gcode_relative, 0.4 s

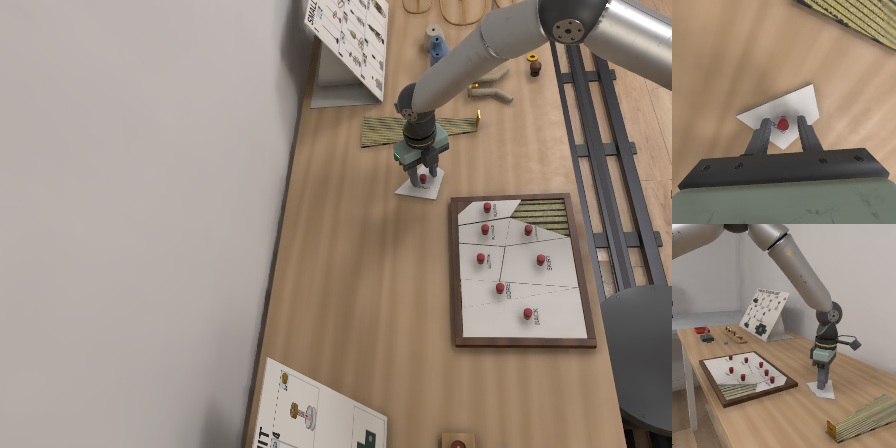R 608 -181 27, 0 0 -100, -85 -53 0, 38. Base. Camera 552 694 1062, 19 -58 -80, -98 -8 -17

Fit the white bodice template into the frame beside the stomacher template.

G91 G1 X0.6 Y-0.3 Z-3.0
